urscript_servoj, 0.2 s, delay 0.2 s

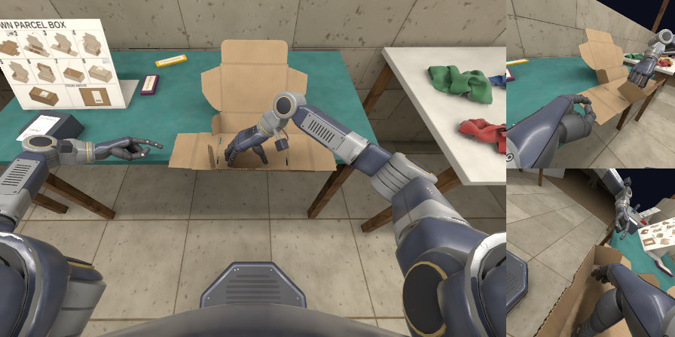R joints 21 59 -74 72 86 -72 -48, 475 20 809, -8 -1 -100, -3 100 -1, 96, tips 15 -12 123, 21 106 124, 4 106 125, -13 107 122, -28 104 103. L joints 78 64 -90 61 128 -74 -40, 462 338 826, -23 -67 -70, -91 40 -9, 0, tips 33 -78 95, 28 -110 121, 5 -40 64, -10 -37 58, -22 -37 55. Torso joints 520. Base. Head 0 58. Camera 103 2 1367, 53 0 -85, 0 -100 0
servoj([0.3596, 1.0348, -1.2850, 1.2593, 1.4978, -1.2589, -0.8431]) # right
rq_move(0) # right
set_thumb([0.015, -0.012, 0.123]) # right
set_index([0.021, 0.106, 0.124]) # right
set_middle([0.004, 0.106, 0.125]) # right
set_ring([-0.013, 0.107, 0.122]) # right
set_little([-0.028, 0.104, 0.103]) # right
servoj([1.3574, 1.1123, -1.5670, 1.0662, 2.2344, -1.2990, -0.7041]) # left
rq_move(255) # left
set_thumb([0.033, -0.078, 0.095]) # left
set_index([0.028, -0.110, 0.121]) # left
set_middle([0.005, -0.040, 0.064]) # left
set_ring([-0.010, -0.037, 0.058]) # left
set_little([-0.022, -0.037, 0.055]) # left
set_torso([0.520])
set_base([0.000, 0.000, 0.0000])
set_head([0.0002, 1.0111])

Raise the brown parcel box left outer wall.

servoj([0.3922, 1.0299, -1.2863, 1.2725, 1.4742, -1.2450, -0.8641]) # right
rq_move(18) # right
set_thumb([0.015, -0.003, 0.124]) # right
set_index([0.021, 0.097, 0.125]) # right
set_middle([0.004, 0.101, 0.125]) # right
set_ring([-0.013, 0.102, 0.122]) # right
set_little([-0.028, 0.100, 0.105]) # right
servoj([1.3577, 1.1123, -1.5673, 1.0674, 2.2340, -1.2982, -0.7036]) # left
set_index([0.029, -0.111, 0.121]) # left
set_base([0.000, 0.000, -0.0001])
set_head([-0.0025, 1.0102])
